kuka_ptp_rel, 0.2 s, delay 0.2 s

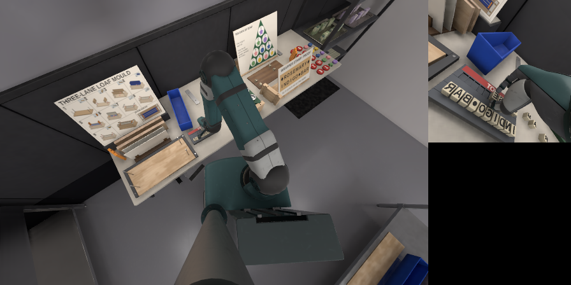R joints -28 58 125 -41 2, 448 226 39, 2 3 -100, 89 45 3, 13, tips 15 27 124, 15 66 126, 7 44 64. Torso joints 827. Base. Head -3 68. Camera -3 171 893, 37 -2 -93, -5 -100 0

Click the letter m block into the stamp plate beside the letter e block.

PTP_REL {A1 -0.12, A2 -2.04, A3 1.28, A4 0.74, A5 0.09}
GRIP(16.8)
SET_middle({middle_x -0.1, middle_y 0.1, middle_z 3.1})
